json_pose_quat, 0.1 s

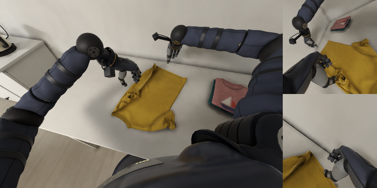R 579 -395 122, 0 0 -100, 81 -58 0, 34, tips 15 22 124, 21 71 125, 4 71 125, -13 71 122, -28 74 109. L 442 -103 166, 0 0 -100, -11 99 0, 37, tips 15 -21 124, 21 -73 125, 4 -73 125, -13 -74 121, -28 -76 109. Base. Head -22 54. Camera 118 -27 534, 54 -22 -81, -37 -93 0
{"right": {"position": [0.579, -0.395, 0.122], "rotation": [0.002, 0.889, 0.458, -0.001], "gripper": 0.034, "thumb": [0.015, 0.022, 0.124], "index": [0.021, 0.071, 0.125], "middle": [0.004, 0.071, 0.125], "ring": [-0.013, 0.071, 0.122], "little": [-0.028, 0.074, 0.109]}, "left": {"position": [0.442, -0.103, 0.166], "rotation": [0.000, 0.053, -0.999, 0.001], "gripper": 0.037, "thumb": [0.015, -0.021, 0.124], "index": [0.021, -0.073, 0.125], "middle": [0.004, -0.073, 0.125], "ring": [-0.013, -0.074, 0.121], "little": [-0.028, -0.076, 0.109]}, "base": [0.000, 0.000, 0.000], "head": [-0.381, 0.950]}

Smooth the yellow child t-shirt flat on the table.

{"right": {"position": [0.591, -0.387, 0.120], "rotation": [-0.001, 0.860, 0.511, 0.003], "gripper": 0.033, "thumb": [0.015, 0.023, 0.124], "little": [-0.028, 0.073, 0.109]}, "left": {"position": [0.443, -0.100, 0.162], "rotation": [0.001, 0.001, -1.000, 0.001], "index": [0.021, -0.072, 0.125], "ring": [-0.013, -0.073, 0.121], "little": [-0.027, -0.076, 0.109]}, "head": [-0.378, 0.950]}
